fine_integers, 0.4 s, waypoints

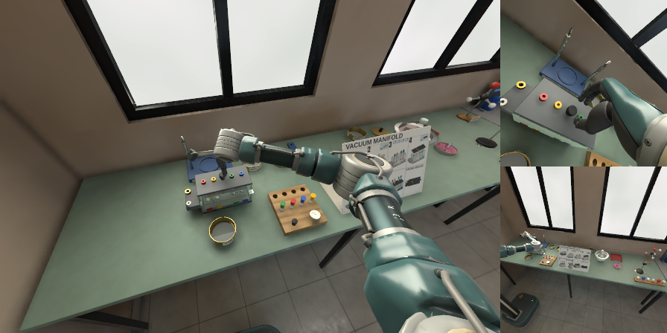R 624 -20 195, 3 1 -100, 100 7 3, 34, tips 15 22 124, 24 71 126, 7 71 125, -10 39 64, -21 39 59. Base. Head -12 46. Camera 134 -19 703, 68 -14 -72, -21 -98 0
62409,-1977,19453,21374,22874,407,3361,1461,2236,12450,2384,7095,12574,652,7100,12509,-978,3899,6399,-2135,3891,5857,0,0,0,-2101,8013

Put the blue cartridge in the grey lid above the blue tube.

59363,-9489,21209,20210,21652,3082,3129,1462,2336,12449,2384,6995,12574,651,6999,12509,-978,3999,6493,-2153,3914,5960,-7,7,-1,-2099,8012
